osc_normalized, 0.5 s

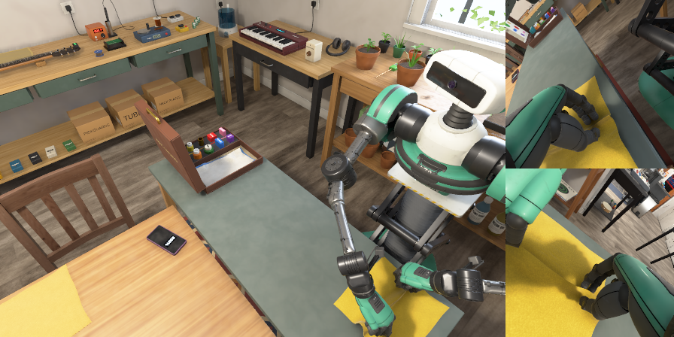R 550 157 799, 0 0 -100, 0 100 0, 10, tips 15 35 124, 24 59 126, 6 60 125, -10 40 66, -21 39 60. L 379 157 797, -1 -1 -100, 0 100 -1, 11, tips 15 -34 124, 24 -60 125, 6 -60 125, -10 -40 66, -22 -39 59. Base. Camera 997 229 1717, -43 -59 -68, -78 62 -4

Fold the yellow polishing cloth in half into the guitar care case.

[0.000, 0.000, 0.000, 0.000, 0.000, 0.000, 1.00, 0.001, 0.041, 0.001, 0.002, -0.050, 0.002, 0.000, -0.047, 0.001, 0.000, 0.000, 0.000, 0.000, 0.000, 0.000, 0.000, 0.000, 0.000, 0.000, 0.000, 0.000, 1.00, 0.001, -0.039, 0.001, 0.001, 0.047, 0.001, 0.000, 0.046, 0.002, 0.000, 0.000, 0.000, 0.000, 0.000, 0.000, 0.000, 0.000, 0.000]
